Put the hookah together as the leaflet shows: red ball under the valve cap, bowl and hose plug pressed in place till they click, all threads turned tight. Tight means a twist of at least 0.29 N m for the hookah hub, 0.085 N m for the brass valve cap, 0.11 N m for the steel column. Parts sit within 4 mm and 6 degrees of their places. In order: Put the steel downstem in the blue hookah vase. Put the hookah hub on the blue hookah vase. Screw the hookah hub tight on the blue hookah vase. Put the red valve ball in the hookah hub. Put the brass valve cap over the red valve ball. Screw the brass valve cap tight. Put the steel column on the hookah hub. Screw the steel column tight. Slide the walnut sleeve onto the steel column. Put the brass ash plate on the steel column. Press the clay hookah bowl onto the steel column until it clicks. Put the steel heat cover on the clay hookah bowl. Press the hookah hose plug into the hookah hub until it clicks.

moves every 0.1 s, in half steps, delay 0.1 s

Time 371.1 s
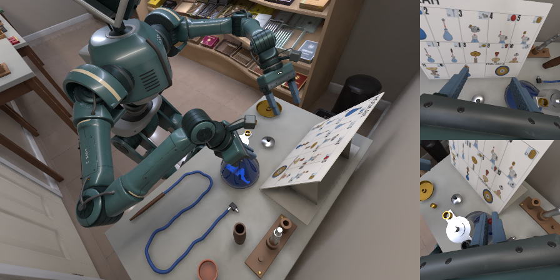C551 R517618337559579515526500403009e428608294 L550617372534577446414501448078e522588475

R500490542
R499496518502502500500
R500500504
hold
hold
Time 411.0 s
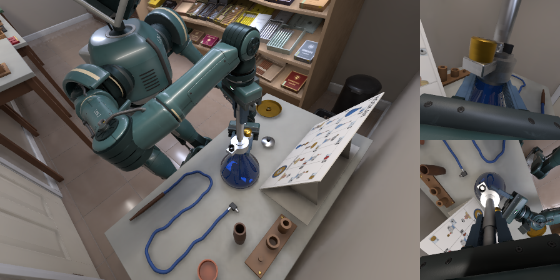C551 R510602351500600501453500588021e453568306 L507640347474500403403500526046e493646469

R500512500
hold
hold
hold
R500500498500516500500
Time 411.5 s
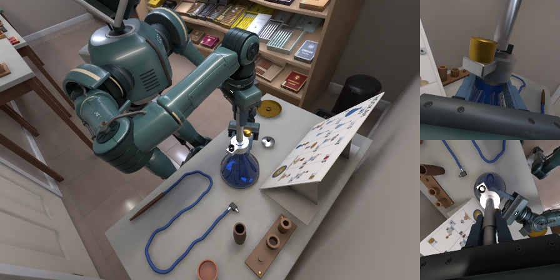C551 R510604351500600501453500588021e452568306 L507640347474500403403500526046e493646469

R500500498500538500500
R500502498500566500500
R500502498500592500500
R500502498500606500500e494486500
R500502498502612500500
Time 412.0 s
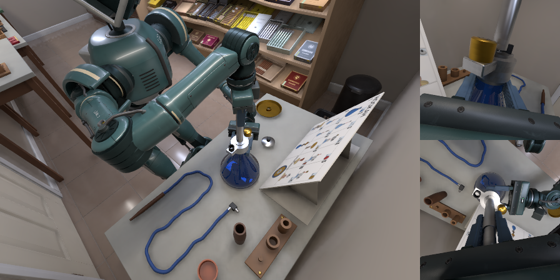C551 R510604351500600500518500598021e452567306 L507640347474500403403500526046e493646469

R498502500502616500500
R498502500500616500500
R498502500502616500500e496484502
R498502500502614500500
R500502500502614500500
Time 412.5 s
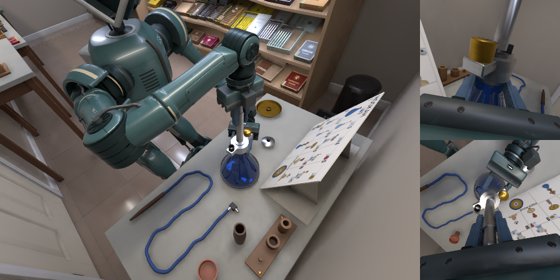C551 R509604351500600500595500532021e450563306 L507640347474500403403500526046e493646469

R500502500502616500500
R500502500500616500500e494484502
R500502502500616500500
R500502502500614500500
R500502502500614500500
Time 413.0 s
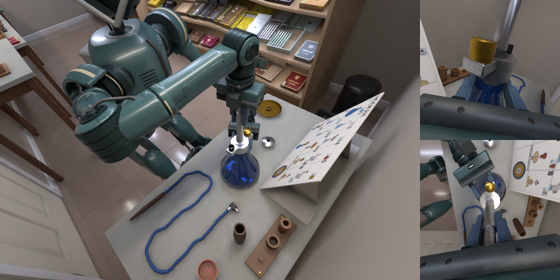C551 R509604351500600500573501432021e449559307 L507640347474500403403500526046e493646469

R500502502500616500500e494480504
R500502502500616500500
R500502502500614500500
R502502500500614500500
R502502500500616500500e494480508
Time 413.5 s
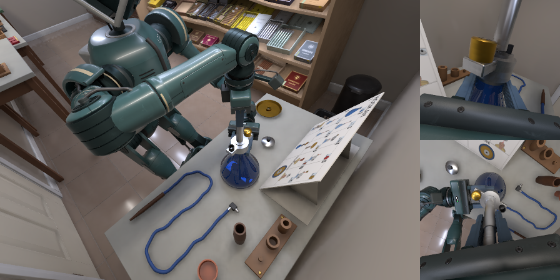C551 R509604351500600501476501403021e448555308 L507640347474500403403500526046e493646469

R502502500500616500500
R502502500500616500500
R502502500500616500500
R502502500500614500500e495476510
R502502500500614500500
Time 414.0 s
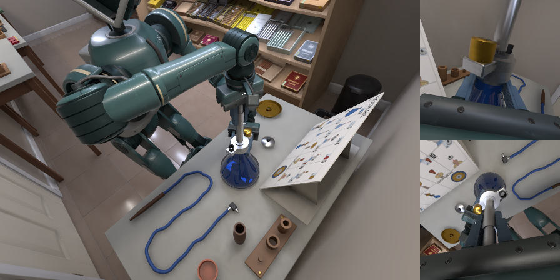C551 R509604352500600501403500475021e447549310 L507640347474500403403500526046e493646469

R502502500500612500500
R502502498500604500500
R502502498500580500500
R500502498500552500500
R500502498500524500500
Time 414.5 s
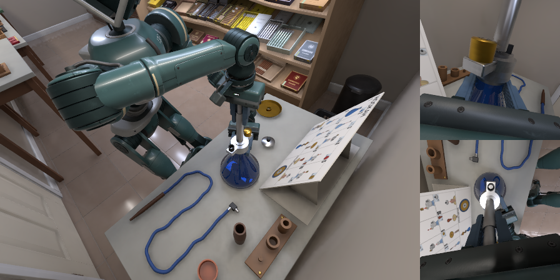C551 R509604352500600501415500553021e446545312 L507640347474500403403500526046e493646469

R500502500500508500515
hold
hold
hold
R500500500500496500500
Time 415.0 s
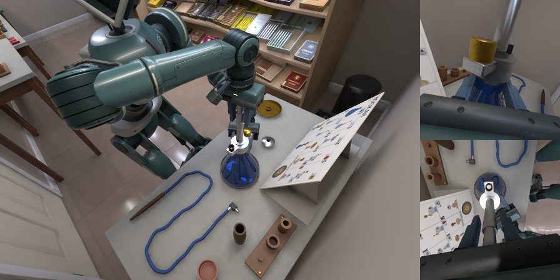C551 R509605352500600501417500556036e445545312 L507640347474500403403500526046e493646469

R500500500500484500500
R500500500500468500500
R500500500500440500500
R500500498500414500500e504512494
R500500498500398500500
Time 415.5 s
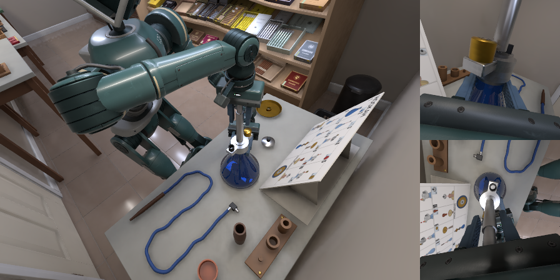C551 R509605352500600501401500516036e446547311 L507640347474500403403500526046e493646469

R500500500500392500500
R500500500500390500500
R500500500500390500500
R500500498500390500500
R500500500500390500500e504514496
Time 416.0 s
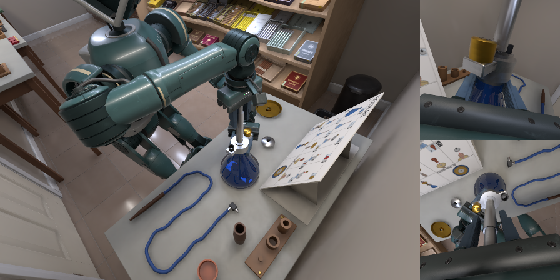C551 R509605351500600501434500425036e448553309 L507640347474500403403500526046e493646469

R502500500500390500500
R500500500500390500500
R500502498500390500500
R500500500500390498500
R500500500500390500500
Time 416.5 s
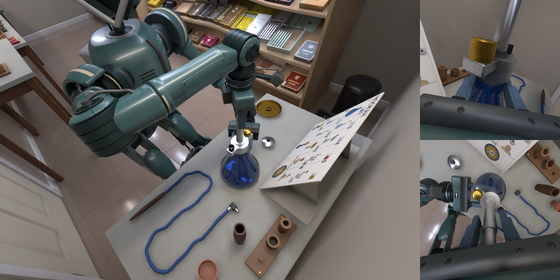C551 R509605351500600501531501405036e449558307 L507640347474500403403500526046e493646469

R500500500500390500500e502508498
R500500500500390500500
R500500500500390500500
R500502500500390500500
R500502500500390500500
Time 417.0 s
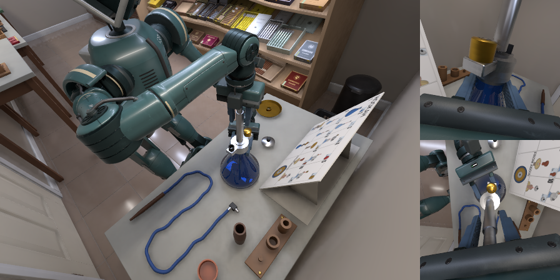C551 R509605351500600501597500477036e450562307 L507640347474500403403500526046e493646469

R500500500500390500500
R500500500500392500500
R500500498500396500500e502508498
R500500498500402500500
R500500500500426500500
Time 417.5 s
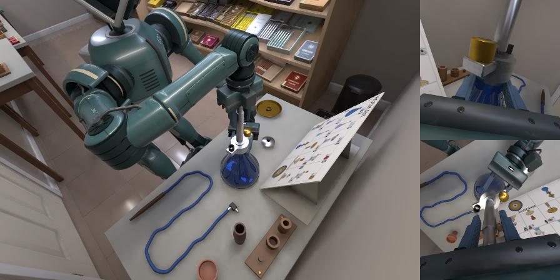C551 R509604351500600501573499568036e451565306 L507640347474500403403500526046e493646469

R500502500500452500500
R500500500500478500500
R500500500500494500464
hold
hold
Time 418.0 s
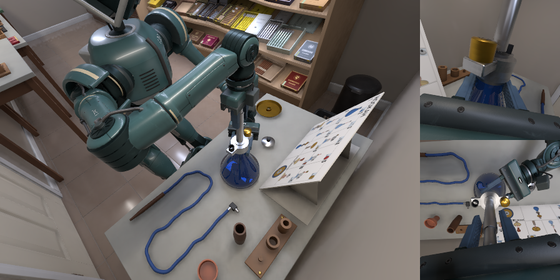C551 R509605351500600501557499582025e451566306 L507640347474500403403500526046e493646469

hold
hold
hold
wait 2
R500500500500514500500
R500500500500534500500
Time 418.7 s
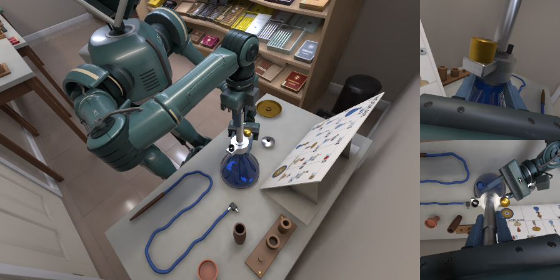C551 R509605351500600501560499580021e451566306 L507640347474500403403500526046e493646469

R500500500500562502500
R500500500500586502500e496486502
R500500500500602500500
R500500500500608500500
R500500500500610500500
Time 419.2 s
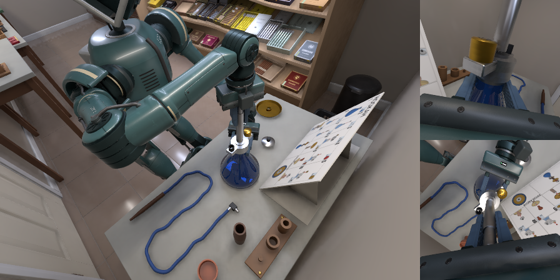C551 R509605351500600500599500514021e450563306 L507640347474500403403500526046e493646469

R500500500500610500500e496484504
R500500500500610500500
R500500500502610500500
R500500500502610500500e496482504
R502500500500610500500
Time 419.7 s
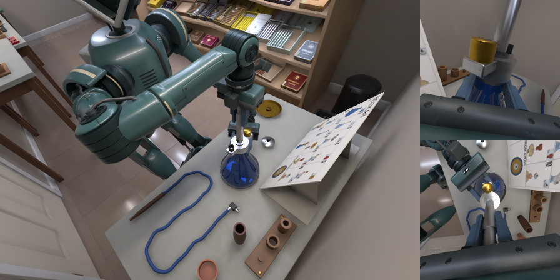C551 R509605351500600501563500423021e449559307 L507640347474500403403500526046e493646469

R502500500500610500500
R502500500500610500500
R502500500500610500500
R500500500500610500500e494480506
R500500500500610500500
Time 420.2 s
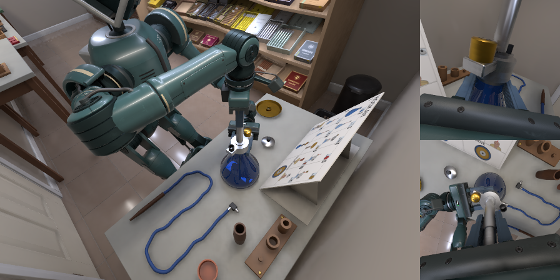C551 R509605351500600501466500406021e448555308 L507640347474500403403500526046e493646469

R502500500500610500500
R502500500500612500500
R502500500500612500500e492476508
R500500500500610500500
R500500500500608500500
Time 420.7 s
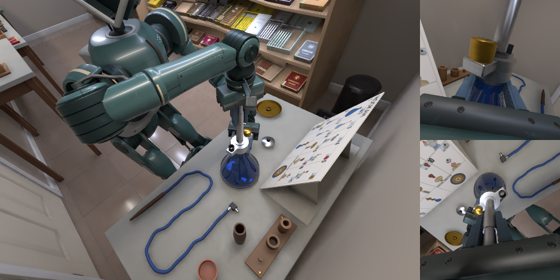C551 R509605352500600501402500481021e447549310 L507640347474500403403500526046e493646469

R500500500500604500500
R500500500500598500500
R500500500500574500500
R500500500500548500500
R500500500500522500500
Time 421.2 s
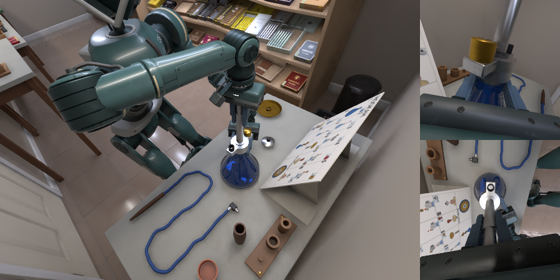C551 R509605352500600501416499554021e446546312 L507640347474500403403500526046e493646469

R500500500500506500515
hold
hold
hold
hold
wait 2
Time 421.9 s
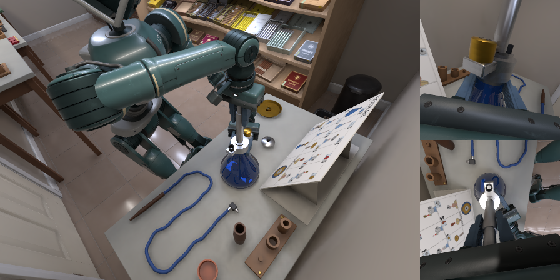C551 R509605352500600501417499556033e446545312 L507640347474500403403500526046e493646469

hold
R500500498500498500500
R500500498500486500500
R500500500500468500500e500502500
R500500500500440500500
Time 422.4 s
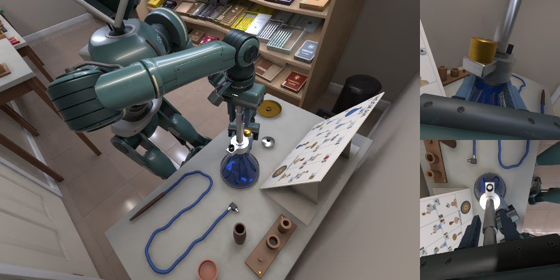C551 R509605352500600501411499546036e446546312 L507640347474500403403500526046e493646469

R500500500500414500500
R502502498500398500500
R500502500500392500500
R500500500500390500500
R500500500500390500500e504514494
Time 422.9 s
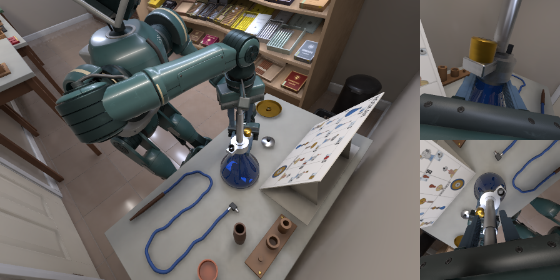C551 R509605351500600501410500457036e447551309 L507640347474500403403500526046e493646469

R502500500500390500500
R500500500500390500500
R500502498500390500500
R500500500502390500500
R500500500500390500500
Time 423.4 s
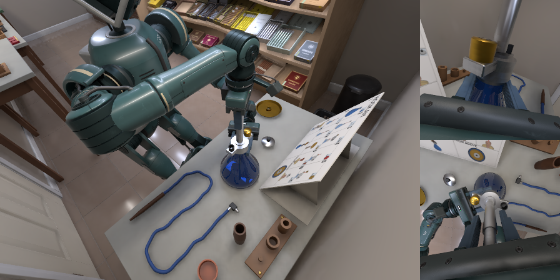C551 R509605351500600501489501401036e449556308 L507640347474500403403500526046e493646469

R500500500500388500500e502512496
R500500500500390500500
R500500500500392500500
R500502500502390500500
R500500500502388500500
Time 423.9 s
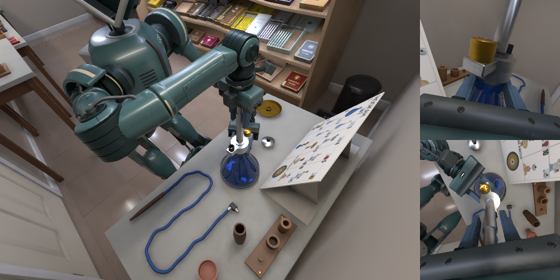C551 R509605351500600501580501440036e450561307 L507640347474500403403500526046e493646469

R500500500500390500500e502508498
R500500500500390498500
R500500500500390498500
R500500498500390500500
R500500500500394500500
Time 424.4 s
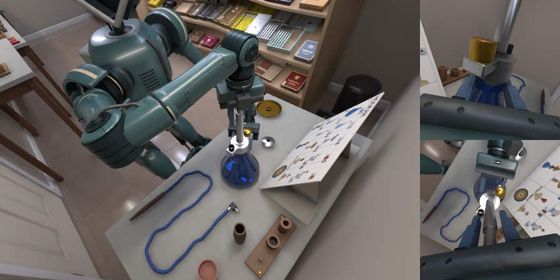C551 R509605351500600501593500537036e451564306 L507640347474500403403500526046e493646469

R502500500500402500500
R500502500500426500500
R500502500500454500500e502498502
R500500500500478500500
R500498500500494500464
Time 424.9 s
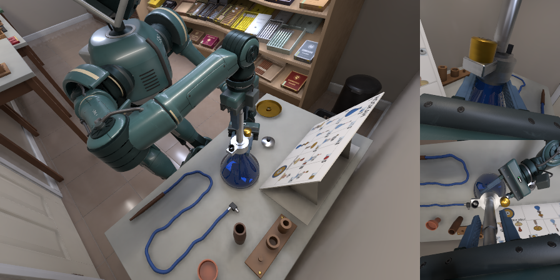C551 R509605351500600501557499582036e451566306 L507640347474500403403500526046e493646469

hold
R500500500500500500500
hold
hold
hold
R500500500500514500500
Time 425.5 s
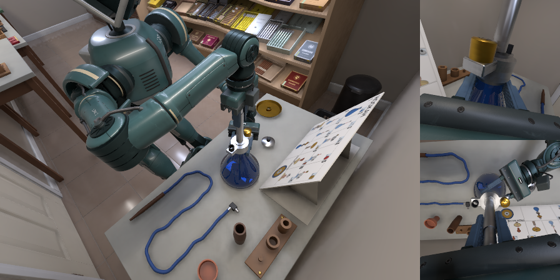C551 R509605351500600501557499582021e451566306 L507640347474500403403500526046e493646469

R500500500500534500500
R500502500500562500500
R500502500500586500500
R500502500500602500500
R500502500500608500500e496484502
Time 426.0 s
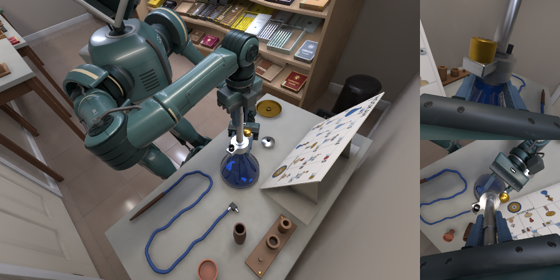C551 R509605351500600501590499543021e451564306 L507640347474500403403500526046e493646469

R500502500500608502500
R500502500500610502500
R500502500500610500500
R500502500500610500500e496484504
R500502500500610502500
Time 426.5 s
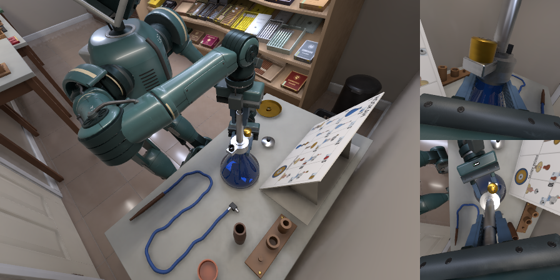C551 R509605351500600501584500445021e450560307 L507640347474500403403500526046e493646469

R500502500500610500500
R500502500500610500500e494482504
R500502500502612502500
R500502500500610500500
R500502500500610500500
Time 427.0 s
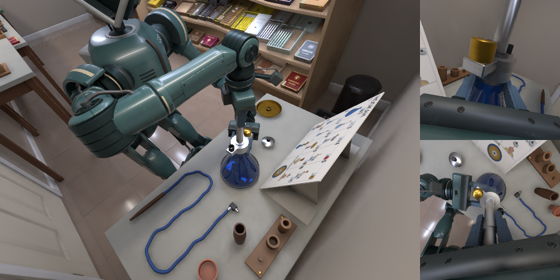C551 R509605351500600501496501400021e448556308 L507640347474500403403500526046e493646469

R500502500502610500500e496482506
R500502500502610500500
R500502500500612500500
R500502500502612500500
R500502500502610500500e493478510
